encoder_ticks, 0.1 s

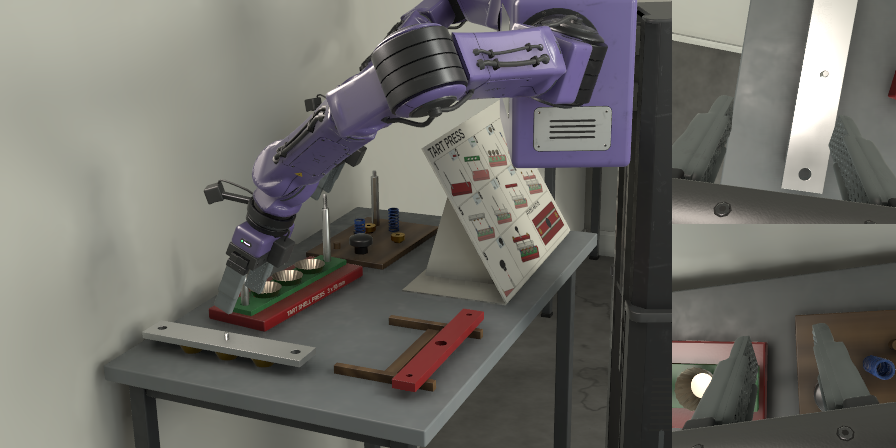R joints 102 69 52 129 23 76 72, 457 -283 148, 45 -14 -88, -32 -95 -1, 44. L joints 107 54 46 112 55 45 35, 525 221 133, 39 -16 -91, -37 -93 0, 74. Torso joints 829. Base. Camera 234 1738 723, 9 -95 -30, -100 -8 -4
3205,2832,2638,3520,2312,2916,2872,44,3262,2666,2571,3322,2676,2560,2448,74,829,0,0,2048

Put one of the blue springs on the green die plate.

3170,2908,2584,3552,2177,2995,3018,44,3262,2665,2571,3322,2676,2561,2448,74,829,0,0,2048
